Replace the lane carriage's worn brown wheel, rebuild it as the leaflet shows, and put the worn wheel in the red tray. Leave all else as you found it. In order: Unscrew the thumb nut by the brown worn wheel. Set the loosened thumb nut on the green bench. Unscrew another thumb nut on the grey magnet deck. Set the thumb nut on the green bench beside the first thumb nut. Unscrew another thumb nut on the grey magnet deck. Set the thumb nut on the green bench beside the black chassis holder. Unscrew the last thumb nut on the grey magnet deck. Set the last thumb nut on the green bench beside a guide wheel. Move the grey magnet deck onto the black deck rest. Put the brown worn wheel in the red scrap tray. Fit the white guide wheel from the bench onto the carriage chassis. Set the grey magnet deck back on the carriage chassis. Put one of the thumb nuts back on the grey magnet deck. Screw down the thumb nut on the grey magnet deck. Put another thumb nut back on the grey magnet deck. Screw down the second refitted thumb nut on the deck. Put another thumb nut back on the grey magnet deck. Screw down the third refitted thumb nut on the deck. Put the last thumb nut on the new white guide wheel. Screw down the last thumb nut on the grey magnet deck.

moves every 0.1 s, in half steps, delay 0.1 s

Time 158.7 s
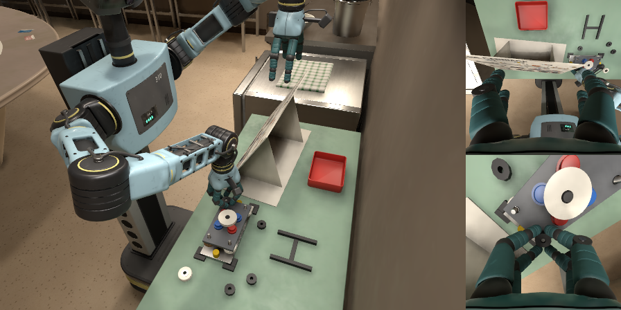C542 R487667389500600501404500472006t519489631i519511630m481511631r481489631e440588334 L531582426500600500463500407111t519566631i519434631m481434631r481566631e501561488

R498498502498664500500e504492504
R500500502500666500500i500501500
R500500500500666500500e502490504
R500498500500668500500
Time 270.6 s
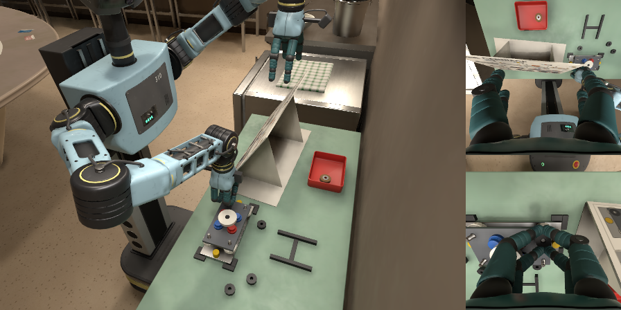C542 R488667389500600500554500584000t519494630i519505630m481506630r481495630e440592333 L530582426500600500463500407111t519566631i519434631m481434631r481566631e501561488

R498498502500660498500
R498496502500652500500e502492502
R498496502502612500500
R498496502500566500500
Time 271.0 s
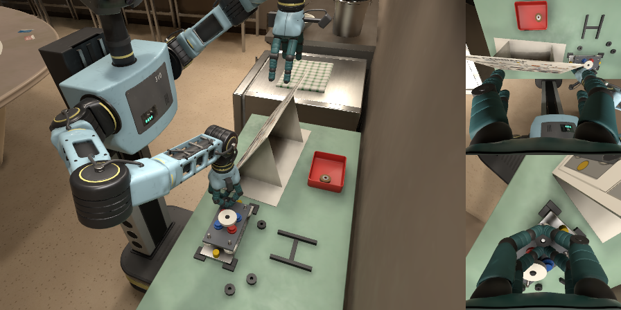C542 R488667389500600500598500517000t519494630i519505630m481506630r481495630e440592333 L530582426500600500463500407111t519566631i519434631m481434631r481566631e501561488

hold
R498496502500510500500t500509496i500486493m500484492r500514493
Rt500507497i500489495m500487494r500511495
hold
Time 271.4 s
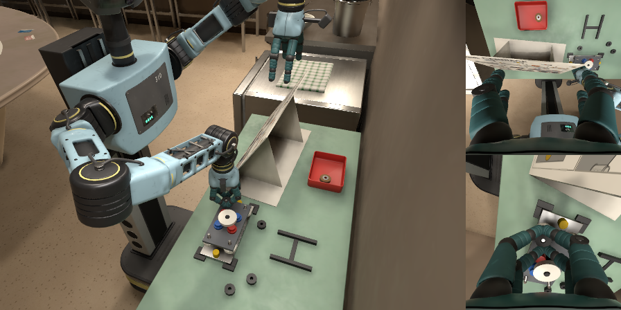C542 R488667389500600500600500498000t519494630i519505630m481507630r481495630e440591333 L530582426500600500463500407111t519566631i519434631m481434631r481566631e501561488

R498498502500498500500m500487494
R498498502500484500500t500504498i500493496m500491496r500507496
R498498502500464500500t500499500i500501499m500499499r500499499
R498498502500426500500t499495501i500506501m500505500r500493501
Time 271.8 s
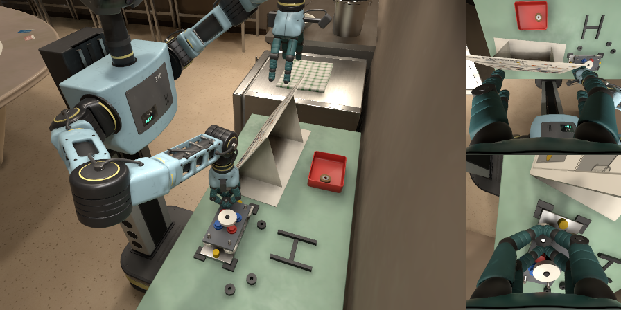C542 R488667389500600500600500504000t519493630i519506630m481507631r481494630e440592333 L530582426500600500463500407111t519566631i519434631m481434631r481566631e501561488

R498498502500388500500t499495501i500506501e500500500
R498498502500360500500i500505501m500505501r500495501
R498498500500348500500t500498500
R498498500500342500500e500502500
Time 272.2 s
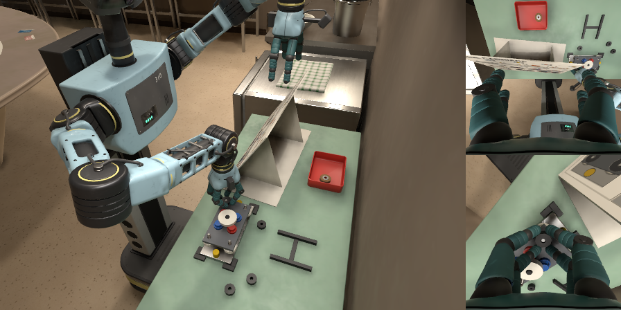C542 R487667389500600500578500563007t518488631i519512631m481512631r481488631e439592333 L530582426500600500463500407111t519566631i519434631m481434631r481566631e501561488

R498500500498340500500
R500500502498340498500
R500500502498340500500e504498502
R500498502500340500500
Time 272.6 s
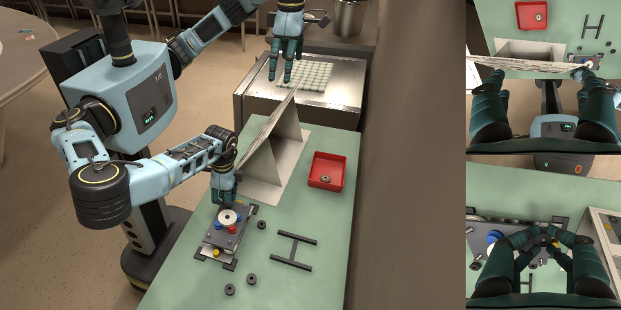C542 R488667389500600500505500600008t518488631i519512631m481512631r481488631e439593333 L530582426500600500463500407111t519566631i519434631m481434631r481566631e501561488

R498498502500338500500
R498498502500338500500
R498498502500338500500e500500500
R498500502500340500500
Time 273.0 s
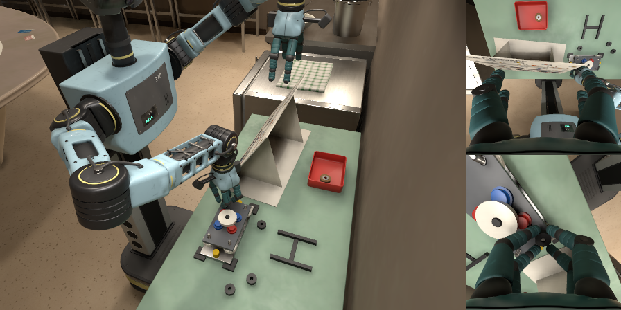C542 R488667389500600500428500569008t518488631i519512631m481512631r481488631e439593332 L530582426500600500463500407111t519566631i519434631m481434631r481566631e501561488

R498500502500340500500
R498498500500340498500e500502500
R498498500500340498500
R498498500500340498500
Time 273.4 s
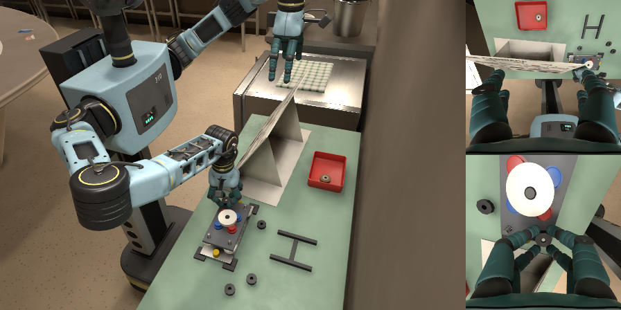C542 R488667389500600500400500491008t518488631i519512631m481512631r481488631e439593332 L530582426500600500463500407111t519566631i519434631m481434631r481566631e501561488

R498500502498346500500e502500500
R498500502498386500500
R500500502498432500500
hold
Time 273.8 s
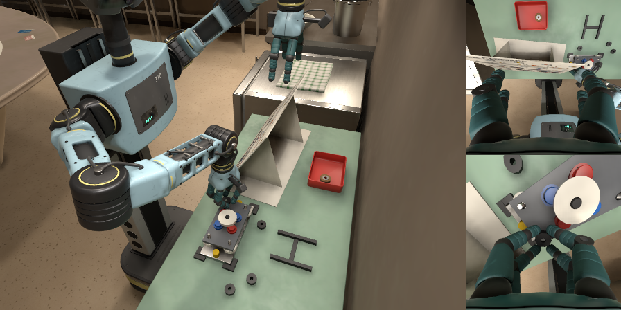C542 R487667389500600500427500431008t518488631i519512631m481512631r481488631e440593333 L530582426500600500463500407111t519566631i519434631m481434631r481566631e501561488

hold
hold
hold
R498498500500506500500t500505500i500495500m500494500r500505500
R498498500502514500500
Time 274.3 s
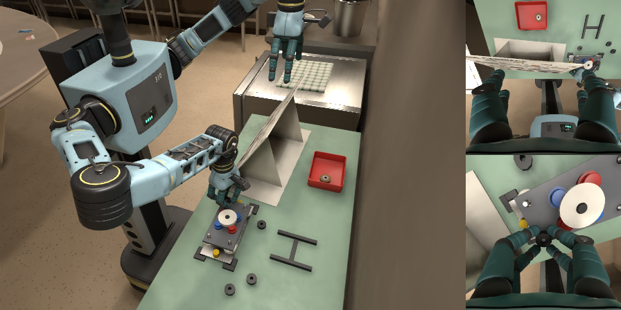C542 R488667389500600500430500428008t518488631i519512631m481512631r481488631e440593333 L530582426500600500463500407111t519566631i519434631m481434631r481566631e501561488

R498498502502526500500t500505500i500495500m500494500r500505500
R498500502500542498500t500505500i500495500m500497500r500506500
R498500502500576500500t500503498i500495498m500494497r500506497
R498500502500612500500t500507496i500489494m500487493r500512494e502496502
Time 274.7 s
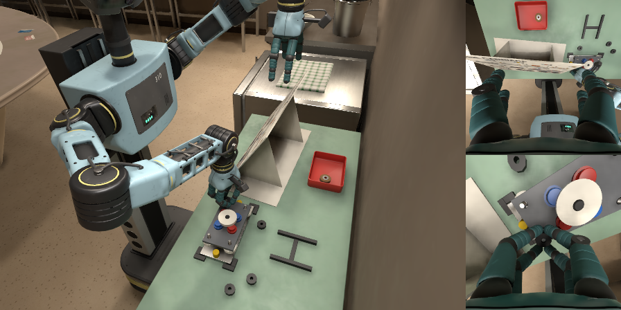C542 R488667389500600500421500439000t519493632i519508632m481509632r481492632e439593332 L530582426500600500463500407111t519566631i519434631m481434631r481566631e501561488

R498500502500638500500t500511495i500484492m500481491r500516492
R498498502500652500500t500512495i500484492m500481491r500517492
R498498502500656500500t500512495i500483491m500480490r500518491e502496502
R498498502500658500500t500513494i500482490m500480489r500519490
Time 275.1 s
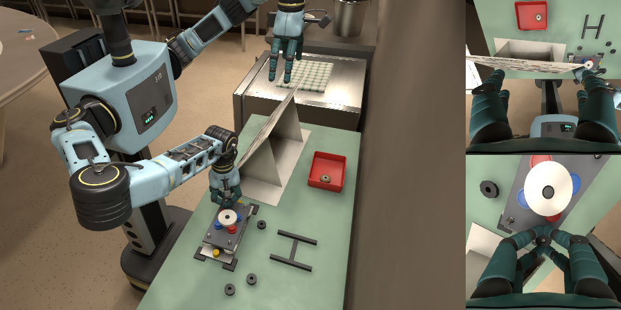C542 R488667389500600500400500505000t519495631i519506630m481506631r481495631e439593332 L530582426500600500463500407111t519566631i519434631m481434631r481566631e501561488

R498498502500658500500
R498498502500658500500t500512494e502494502
R498498502500660500500
R498498502500660500500
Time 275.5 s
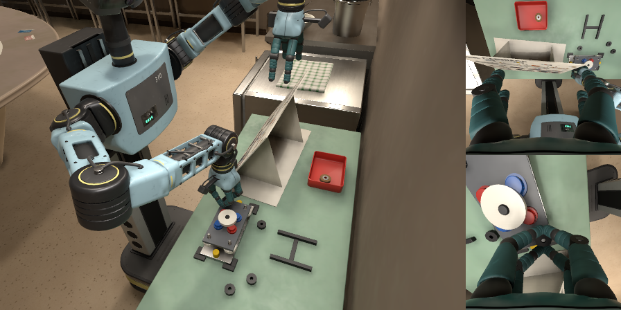C542 R488667389500600500437500577000t519495630i519506630m481506631r481495631e439592333 L530582426500600500463500407111t519566631i519434631m481434631r481566631e501561488

R498498502500660500500
R498498502502658500500e502500502
R498498502502658500500
R498498502502658500500e502496502
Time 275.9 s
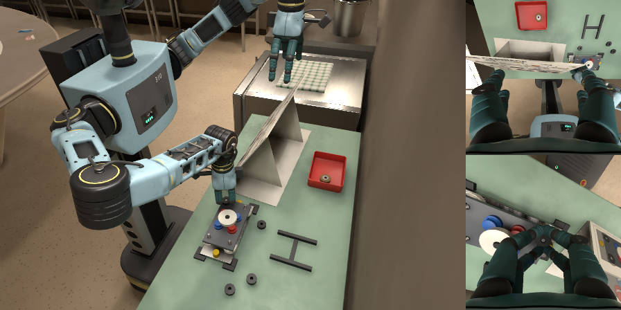C542 R488667389500600500515500599000t519495630i519505630m481506631r481495631e439592333 L530582426500600500463500407111t519566631i519434631m481434631r481566631e501561488

R498498502500658500500
R498498502500660500500e502494502
R498498502500660500500
R498496502500652500500
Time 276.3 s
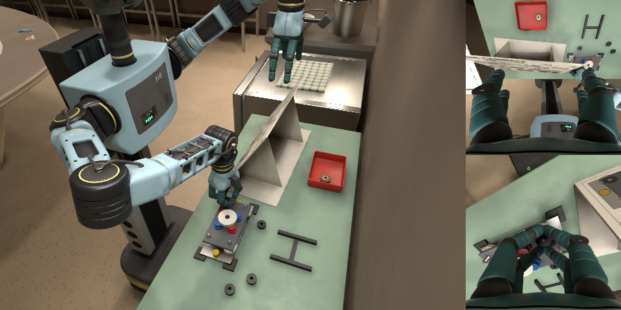C542 R488667389500600500584500555000t519495630i519506630m481506631r481495631e440592333 L530582426500600500463500407111t519566631i519434631m481434631r481566631e501561488

R498496502500612500500
R498498502500566500500
hold
hold
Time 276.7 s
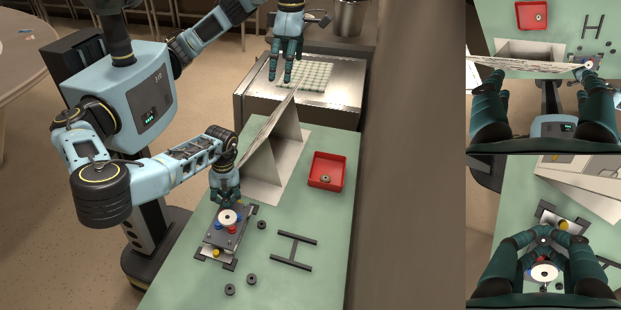C542 R488667389500600500600500500000t519497630i519504630m481506631r481495631e440592333 L530582426500600500463500407111t519566631i519434631m481434631r481566631e501561488

Rt500508496i500486493m500485492r500514492
R498496502
Ri500487493m500486492
Rt499501498i500494496m500494496r500506496
R498492502500496500500t499488501i500509500m500510500r500491500
R498480502500470500500t499480502i500519501m500520501r500480501e498490500
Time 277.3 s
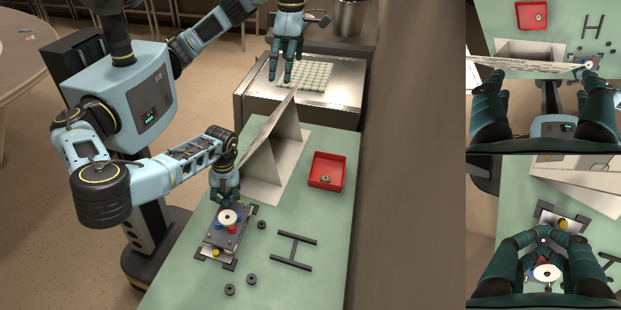C542 R488667389500600500600500498000t519496629i519504629m481503630r481496630e440592333 L530582426500600500463500407111t519566631i519434631m481434631r481566631e501561488

R498468502500440500500t500479502i500522501m500523501r500478501e496484500
R498472502500404498500i500517501m500518501r500483501e496488500
R500484502500378500500t500495500i500508500m500508500r500492500e498498498
R500492500500362500500i500502500m500502500r500498500e500502500
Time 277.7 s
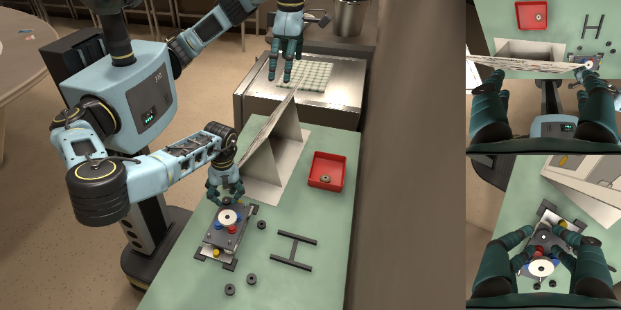C542 R487663389500600500596500530033t519475631i519524631m481524631r481476631e439590332 L530582426500600500463500407111t519566631i519434631m481434631r481566631e501561488

R500498500500354500500e502502502
R498498500498352500500
R498498502498350500500
R498498502498350500500
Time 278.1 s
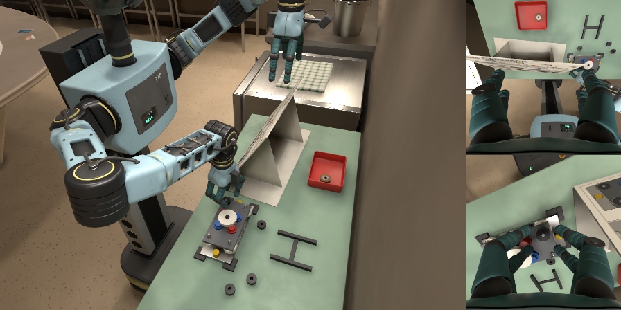C542 R488663389500600500549500587034t518475631i519525631m481525631r481475631e439591332 L530582426500600500463500407111t519566631i519434631m481434631r481566631e501561488

R498500502500350500500e502504500
R498500502500352500500
R498498502500352500500
R498498502500352500500
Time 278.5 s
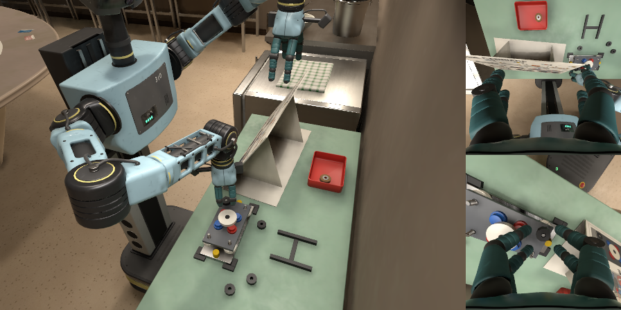C542 R488663389500600500472500596034t518475631i519525631m481525631r481475631e439592332 L530582426500600500463500407111t519566631i519434631m481434631r481566631e501561488

R498498502500350500500e500500500
R498498500500350498500
R498498502500352498500
R494498508504360498500
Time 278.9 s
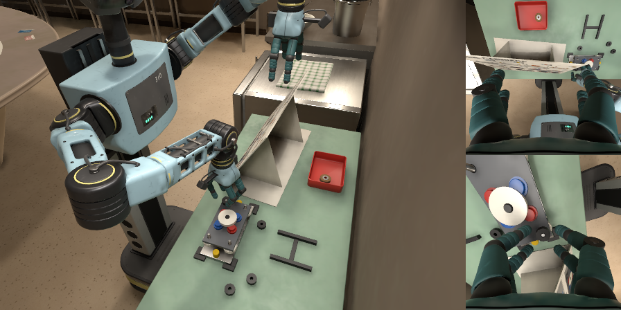C542 R487663389500600500412500548034t518475631i519525631m481525631r481475631e438592332 L530582426500600500463500407111t519566631i519434631m481434631r481566631e501561488

R489498516510368498500e496510496
R487498520514374501500e496510496
R485498521516380503500e500512498
R487506516512398502500e502510500
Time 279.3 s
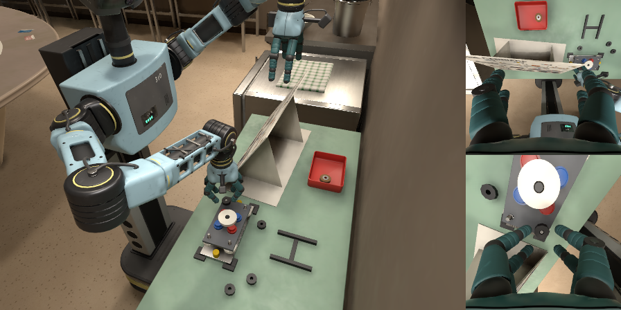C542 R486662391498600505402500479034t518475631i519525631m481525631r481475631e438594331 L530582426500600500463500407111t519566631i519434631m481434631r481566631e501561488

R490514510508420502500
R492522504504442502500
R494524500502456502500
R496520500502472500500
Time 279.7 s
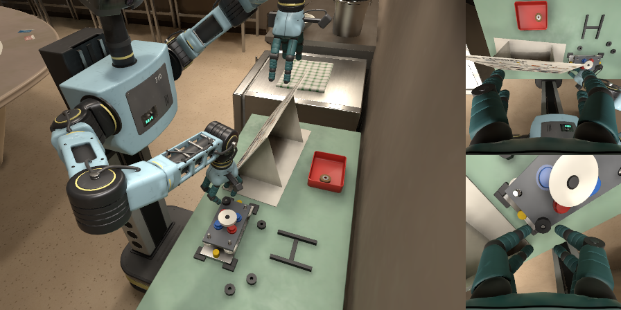C542 R485665392494600508420500440034t518475631i519525631m481525631r481475631e439595332 L530582426500600500463500407111t519566631i519434631m481434631r481566631e501562487

hold
hold
R498500500500498500500
hold
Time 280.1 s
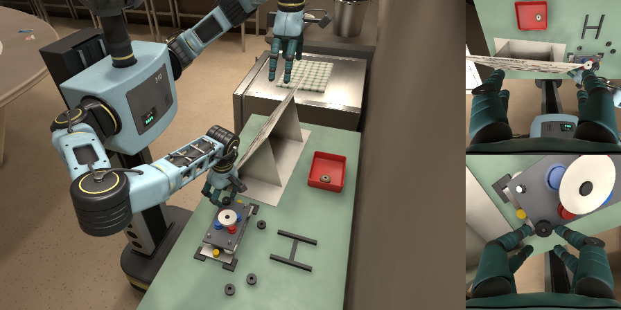C542 R485667392493599508426501433034t518475631i519525631m481525631r481475631e439596332 L530582426500600500463500407111t519566631i519434631m481434631r481566631e501562487

hold
R498500502t500506500i500495500m500495500r500506500
Rt500504499i500497499m500496499r500504499
Rt500512496i500482494m500482494r500518494
Rt500505500i500496500m500496500r500504500
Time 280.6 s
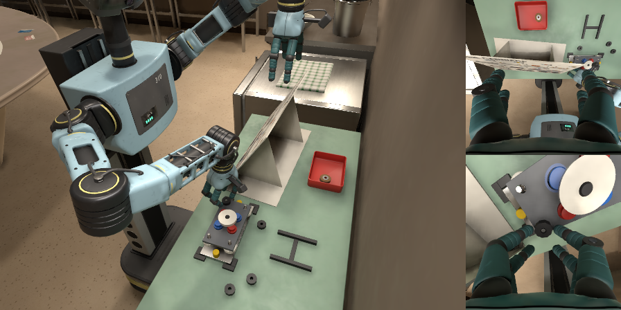C542 R485667392493599508426500433026t518479631i519522630m481522630r481479631e439596332 L530582426500600500463500407111t519566631i519434631m481434631r481566631e501562487

R498500502498504500500t500498501i500503501m500498501r500502501
R500498502500520500500m500501503r500499503
R502500504500542500500
R506500506500558500500t500508498i500490497m500492497r500508497
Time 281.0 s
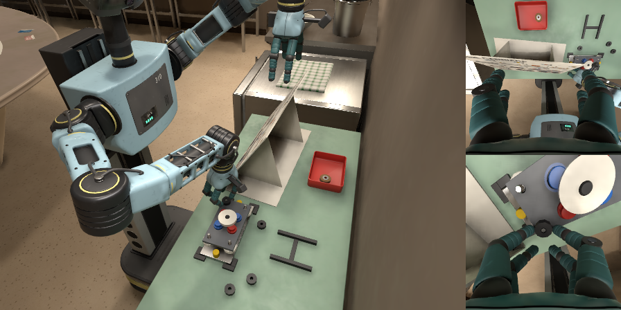C542 R485667392493599508423500436028t518479631i519522631m481516631r481484631e439596332 L530582426500600500463500407111t519566631i519434631m481434631r481566631e501562487

R508500506500568500500t500520493i500472489m500476488r500524488
R508500506500570500500t500501500i500497500m500499500r500500501e500494500
R508498504500572500500t500506498i500491498m500495499r500505499
R508498502500572500500t500517493i500475489m500483491r500518491
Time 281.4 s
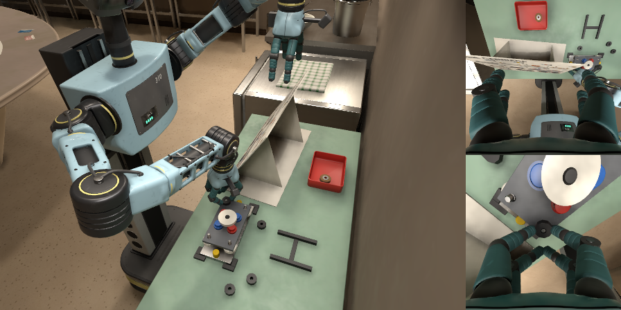C542 R486667393496599510406500466021t518481631i519519630m481507628r481493628e438596332 L530582426500600500463500407111t519566631i519434631m481434631r481566631e501561488

R508498502500572500500t500528485i500462476m500468477r500533476
R510498502500572500500t501527485
R508498500500574500500t501527486i500463477m500471479r500529478
R508498500500574500500t501525487i500464478m500472480r500528479
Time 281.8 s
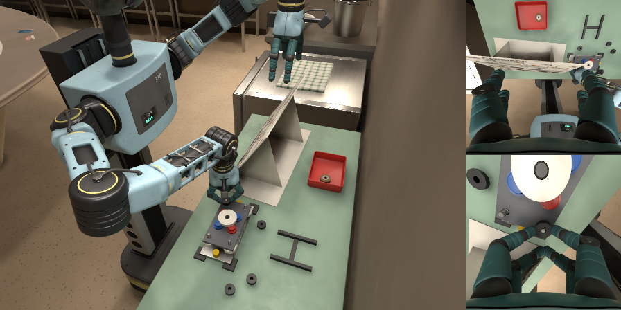C542 R488667393500599511400500504018t518483630i519517630m481505627r481495628e438596331 L530582426500600500463500407111t519566631i519434631m481434631r481566631e501561488

R508498498500574498500t501525488e498492500
R508498498500574500500i500464479m500473481r500528480e500494500
R508498496500574500500e502494502
R506498496500574500500i500465479r500527480
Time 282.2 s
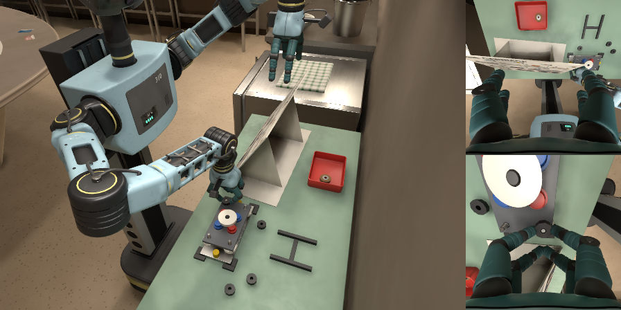C542 R489667393504599510409500541019t517483630i519518630m481505627r481495628e438596331 L530582426500600500463500407111t519566631i519434631m481434631r481566631e501561488

R506498496498574500500t502525488m500474482r500527481
R496500500500494500500t502523489i499466481m500475483r500526482
R492498500
Ri499468481
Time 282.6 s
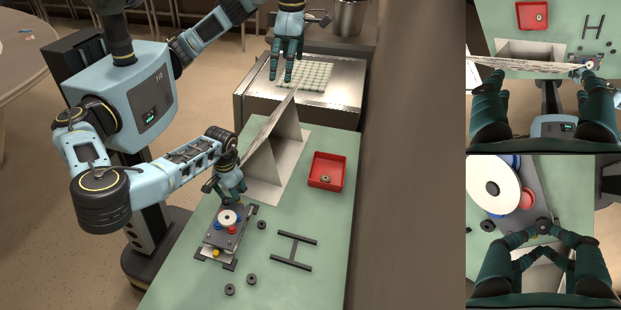C542 R491667393506599509420500560016t517484630i519516630m481505627r481495628e438596331 L531582427500600500463500407111t519566631i519434631m481434631r481566631e501561488

hold
hold
hold
Rt500518492i499473486m500480487r500521486
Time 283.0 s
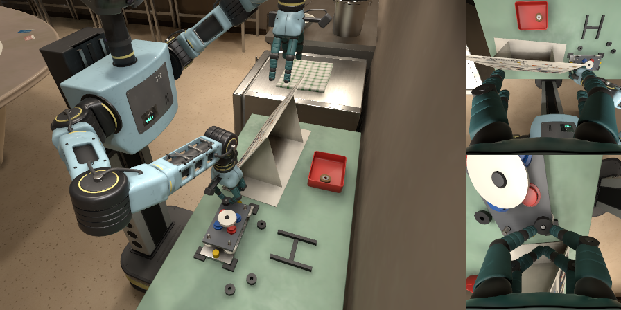C542 R490667394506599510414500551017t518484630i519516630m481505627r481495628e438596331 L531582426500600500463500407111t519566631i519434631m481434631r481566631e501561488

R494496496t500507498i500489496m500492496r500509496
Rt500499500i500501500m500501500r500499500
R494494496500496500500t500497500i500503500m500503500r500497500
R492488496500488500500t500496500i500504500m500504500r500495500
R490482494498478500500t500493500i500508500m500513502r500486501
R490476496498470500500t500492500i500508500m500514502r500486502
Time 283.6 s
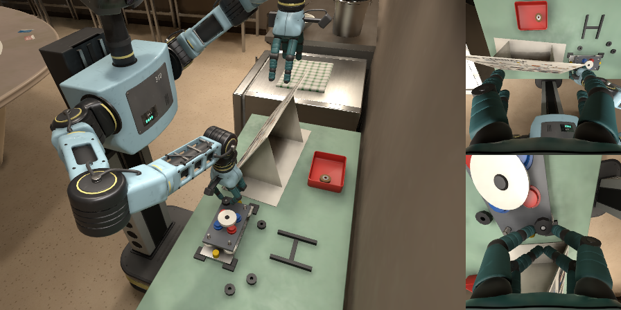C542 R490666393505599510413500549025t518479630i519521630m481509628r481491628e437596331 L530582426500600500463500407111t519566631i519434631m481434631r481566631e501561488

R490474498498462500500t500495500i500504500m500513502r500487502e494486498
R488480500498440500500t500500501i500500501m500508502e498490500
R486490501498418500500e502494502
R486504501498418500500m500503501
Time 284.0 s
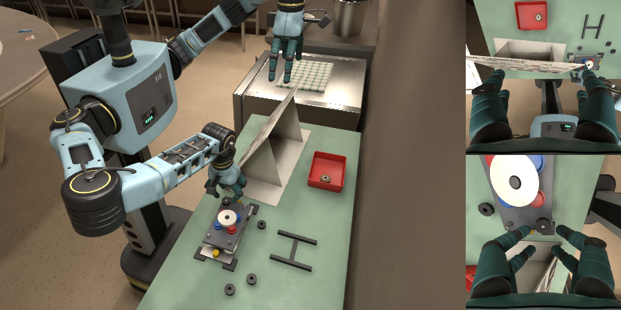C542 R488663392503599510404500528036t518474631i519526631m481522630r481478630e437594331 L530582426500600500463500407111t519566631i519434631m481434631r481566631e501561488

R488516502500430500500t500501500i500499500r500498501
R490524502500446500500
R492526502500458500500
R494520502500472500500
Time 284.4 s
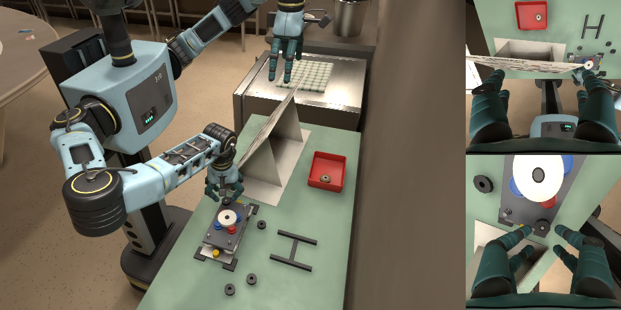C542 R487665392499599510400500491033t518476631i519525631m481524631r481475631e437596331 L530582426500600500463500407111t519566631i519434631m481434631r481566631e501561488

hold
hold
hold
hold
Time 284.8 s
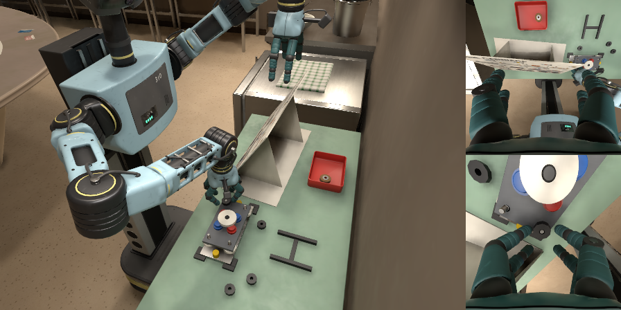C542 R486667392498599510402500481033t518476631i519524631m481524631r481475631e437597331 L530582426500600500463500407111t519566631i519434631m481434631r481566631e501561488

hold
R500498504t500506500i500490500m500490500r500506500
R502498506
Ri500495500m500495500r500506500
Rt500500499m500495500r500506500
Rt500502499i500497499m500499500r500503499
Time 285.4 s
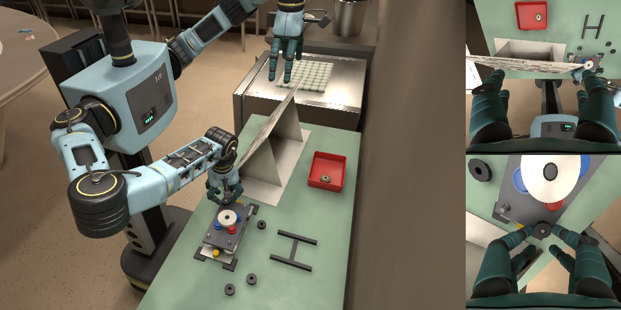C542 R486667393498599510402500481024t518480632i519520632m481517631r481481631e438597331 L530582426500600500463500407111t519566631i519434631m481434631r481566631e501561488

R500500502500504500500t500513495i500480492m500483493r500517493
R502500502500518500500t500524490i500465481m500469482r500531483
R504498502500536500500t500530484i500456470m500462472r500538473
R506498502500550500500m500472478r500528479
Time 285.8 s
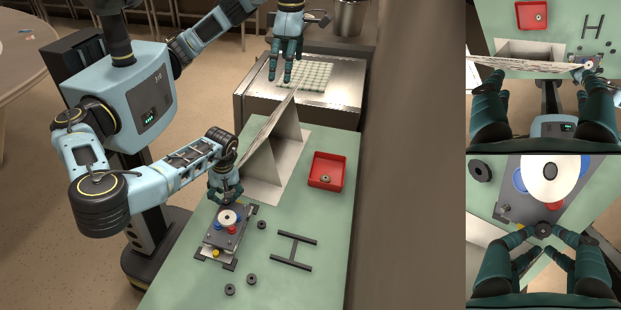C542 R487667393498599510401500486020t518482630i519518631m481504626r481494627e438597331 L530582426500600500463500407111t519566631i519434631m481434631r481566631e501561488

R506498502500554500500t500528486m500473480e502496502
R504498502498542500500
hold
hold
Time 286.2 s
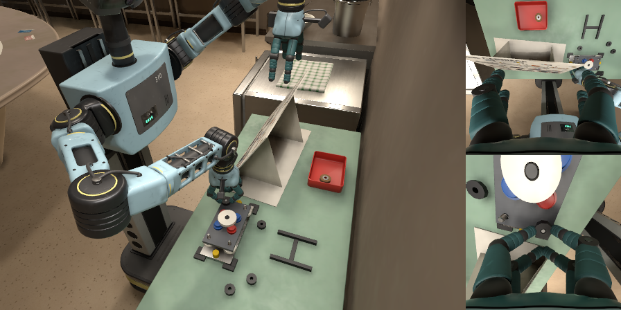C542 R488667393501599510401500511018t518483630i519517631m481504626r481494626e438596331 L530582426500600500463500407111t519566631i519434631m481434631r481566631e501561488

hold
hold
hold
R502498500500520498500
R504498500500536498500
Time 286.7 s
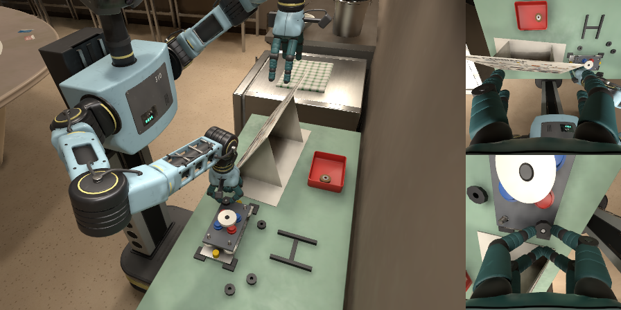C542 R488667393501600510401500513018t517483630i519517631m481504626r481494626e438596331 L530582426500600500463500407111t519566631i519434631m481434631r481566631e501561488

R504496500500536500500
R502498502500524500500
Rt502527486i499458472r500527481
R500498502
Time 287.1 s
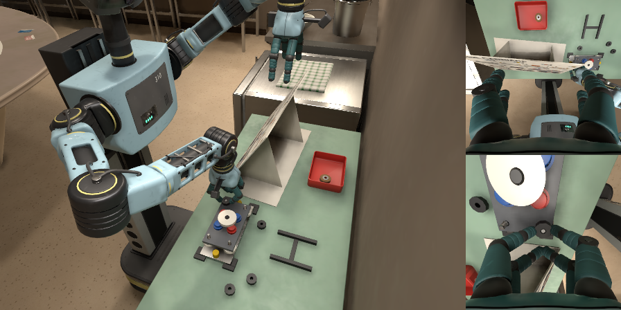C542 R489667393502599510404500528018t517483630i519517631m481504626r481494626e438596331 L530582426500600500463500407111t519566631i519434631m481434631r481566631e501561488

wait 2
R498496502t501514495i499476490m500485492r500515492
Rt499500500i500499500m500501500r500500499
R498494502t500498500i500502500m500502500r500498500
R498492502t500496500i500504500m500504500r500496500
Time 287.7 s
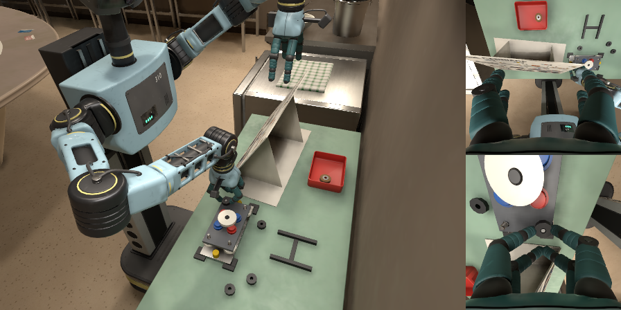C542 R489667393503599510404500529021t517482630i519518631m481505627r481493627e438596331 L530582426500600500463500407111t519566631i519434631m481434631r481566631e501561488

R498480502t501494500i500505500m500511502r500490502
R504468498500508500500t501493500i500506499m500514503r500488503
R529468485500540500500t501497500i500503499m500513503r500488503
R555474468500578500500t501500501i500502500m500510503r500491503e510484508
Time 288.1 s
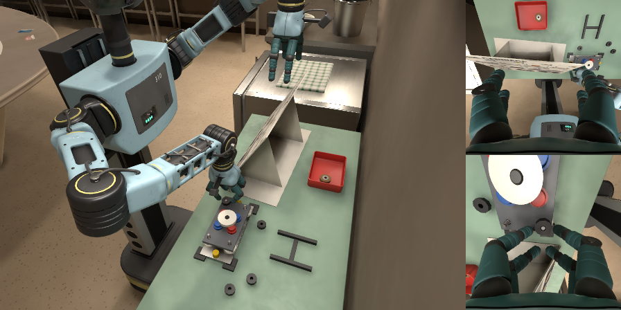C542 R489664393503599510405500532033t518475630i519524631m481516629r481484629e438595331 L530582426500600500463500407111t519566631i519434631m481434631r481566631e501561488

R578484455500608500500e514486510
R588492447500624500500m500504501r500496501e521492515
R590496443500630498500e523496517
R588498441498634498500e529496521
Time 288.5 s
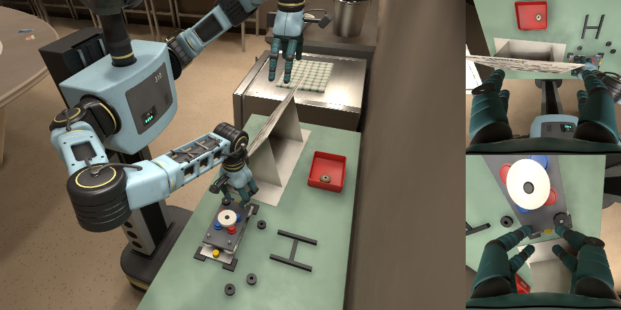C542 R500662386507600507435499576033t518476631i519525631m481523631r481477631e440593333 L530582426500600500463500407111t519566631i519434631m481434631r481566631e501561488

R584506439498634498500e531500523
R578518441498628498500e537508527
R560546454498600498500e531518523
R539568469498566498500
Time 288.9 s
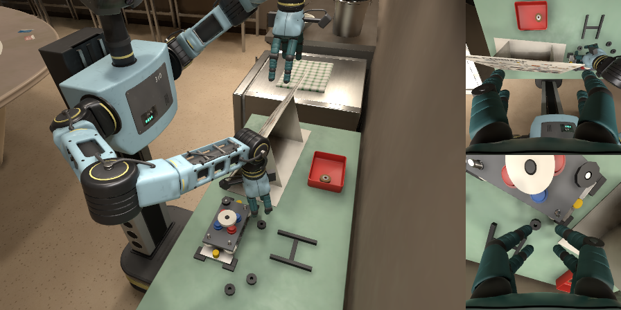C542 R513663376509600500499500600033t518476631i519525631m481524631r481476631e445594337 L530582426500600500463500407111t519566631i519434631m481434631r481566631e501561488

R519562485
R506540494
hold
hold
